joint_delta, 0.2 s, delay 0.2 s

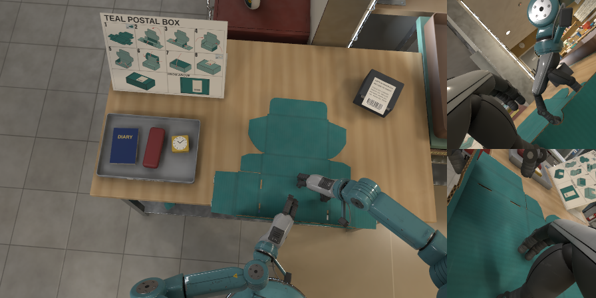R joints 58 27 -73 82 64 -48 -10, 509 -50 17, 0 0 -100, 51 86 0, 67, tips 16 5 125, 21 88 125, 4 87 125. L joints 28 36 -74 123 -41 -56 78, 426 39 90, 61 -24 -76, -70 28 -66, 70, tips 15 -3 124, 21 -88 125, 4 -88 125. Torso joints 364. Base. Camera 237 221 1249, 31 2 -95, 7 -100 0

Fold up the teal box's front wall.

R493496496485506508485499t498502500i500499500m501504501 L547483508431547541509479t501489500i500500500
